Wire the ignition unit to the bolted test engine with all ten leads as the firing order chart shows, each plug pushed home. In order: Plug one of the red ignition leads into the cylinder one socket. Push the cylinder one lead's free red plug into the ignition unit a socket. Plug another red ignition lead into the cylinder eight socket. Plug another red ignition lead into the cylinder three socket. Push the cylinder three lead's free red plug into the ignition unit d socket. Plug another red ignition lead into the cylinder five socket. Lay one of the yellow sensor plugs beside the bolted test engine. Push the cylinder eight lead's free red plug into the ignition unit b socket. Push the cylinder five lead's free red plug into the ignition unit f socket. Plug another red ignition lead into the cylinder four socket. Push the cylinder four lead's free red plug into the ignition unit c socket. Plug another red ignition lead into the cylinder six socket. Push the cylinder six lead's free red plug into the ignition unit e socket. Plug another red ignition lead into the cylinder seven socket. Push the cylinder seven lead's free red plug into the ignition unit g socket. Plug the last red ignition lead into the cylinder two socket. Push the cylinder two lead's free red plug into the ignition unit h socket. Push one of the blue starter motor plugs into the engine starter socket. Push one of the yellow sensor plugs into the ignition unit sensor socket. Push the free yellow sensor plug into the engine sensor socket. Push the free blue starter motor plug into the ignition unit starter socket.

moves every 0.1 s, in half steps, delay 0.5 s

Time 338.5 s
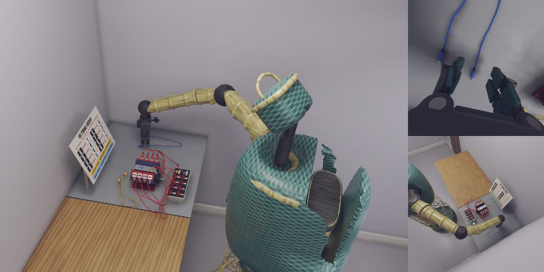C540 R438872666499600499515499401059e546765638

hold
R499500498500500500467
R499504498500498500500
R499510496500494500500
R498514494500492500500
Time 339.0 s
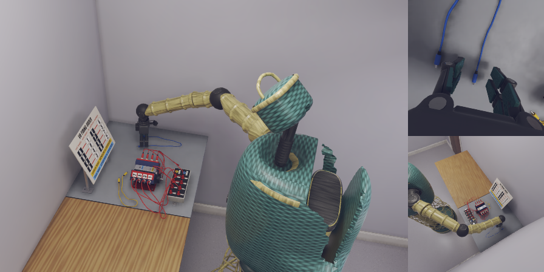C540 R438875666500600500513500401059e543767637

R498514494500494500500
R499516498
R500518500
R499518498
R499514498
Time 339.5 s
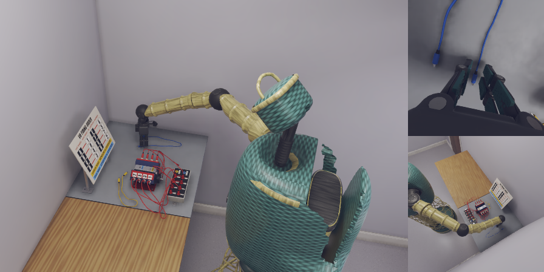C540 R437878666500600500516500401026e542768636

R499508498
R501504497503498501490
R499504498501498502490
R500504500500500500475
hold
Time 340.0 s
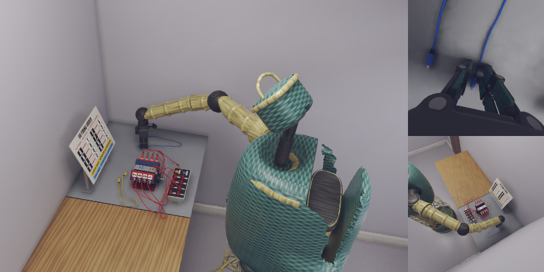C540 R437882666500600500517500402026e541770635

hold
hold
hold
hold
R500494500
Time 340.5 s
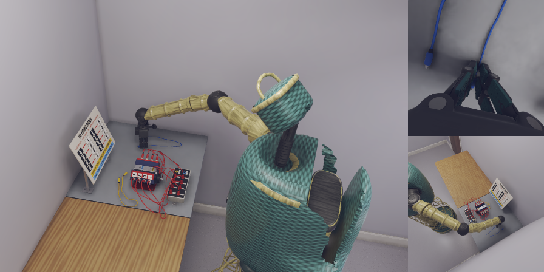C540 R437882665500600500518500402010e541770635

R502484499
R500462496501496502500
R501442491500492504500
R502418484501484508500
R505402474503474514500e565454534
R506388467506464519500
R508382460507458523500
R508378456510454524500
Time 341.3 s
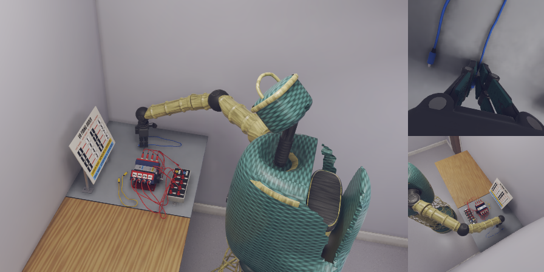C540 R437877665499600501520501402010e544766638

R509380453512452525500
R507386452517450526500
R509398451518450525500e574480514
R508422450524448527500
R509448447529446529500
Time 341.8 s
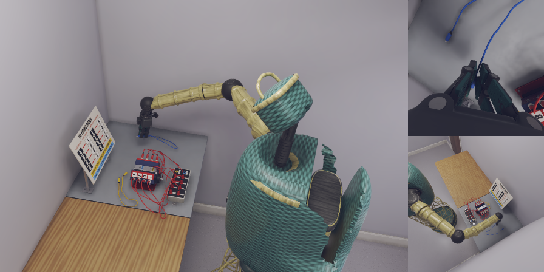C540 R439850657482598504546512412010e565752646

R509474441536444531500
R510490438540442531500
R512498437545444532500
R512498437547448533500
R513500435551450531500
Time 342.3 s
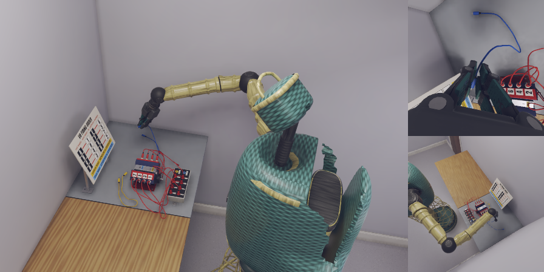C540 R441824645457590507574540446010e585746650

R512498437555454530500
R511498440556460527500
R510500444554466528500
R511500446556470527500
R511500446558472527500
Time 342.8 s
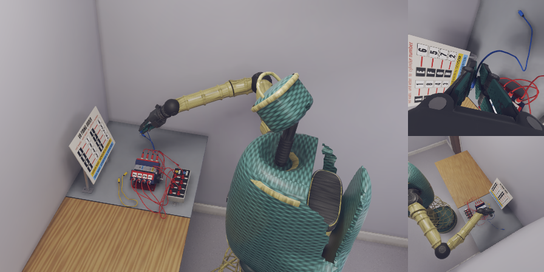C540 R443821629429570511571570509010e598748650

R510498444560476526500
R509498442565480528500e495538498
R509500441569482528500e483542496
R509502441569486528500e474542495
R503506449562492525500
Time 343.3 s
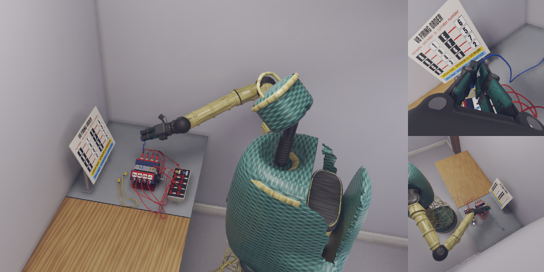C540 R446821614411543513541564565010e602755650

R493518460549496521500
R483526474534498515500
R480532488518500508500
R483528496
R489520500503500501500
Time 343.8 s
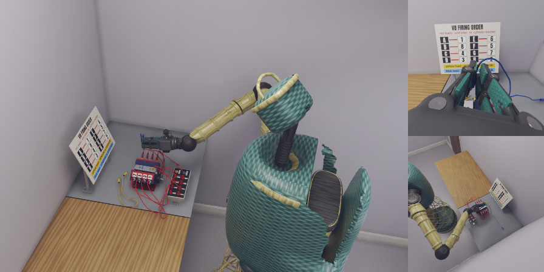C540 R449820598402512514516520597010e597764649

R496512500
hold
hold
R499498498
hold
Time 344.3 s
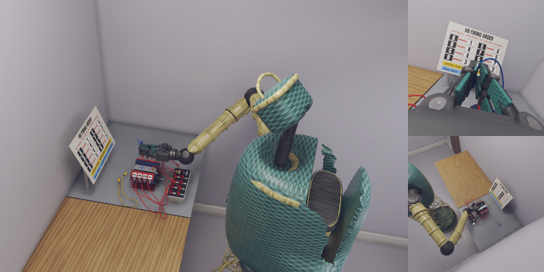C540 R445827594401500514514500599010e589771648

hold
hold
R500500500
R500508500e502512499
R499524498e502526499
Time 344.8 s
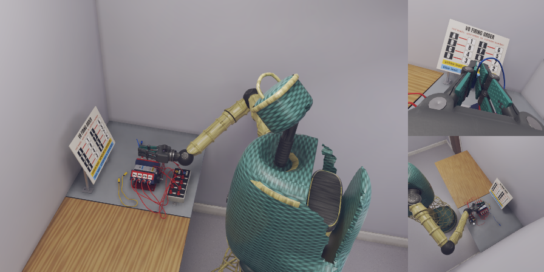C540 R445828594401500514514500599010e588771648

R499540498e497538499
R500550500e496544500
R500550500e497548499
R499544498e500546500
R501540497e500544500
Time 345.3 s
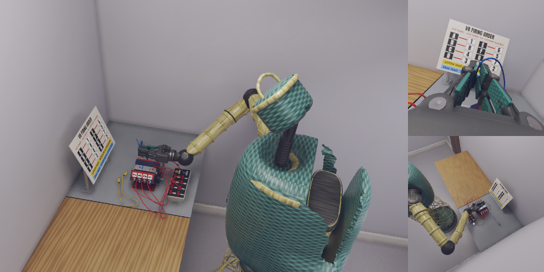C540 R445829594401500514514500599010e589773647

R501532497e503540501
R500516500e504526500
hold
hold
hold
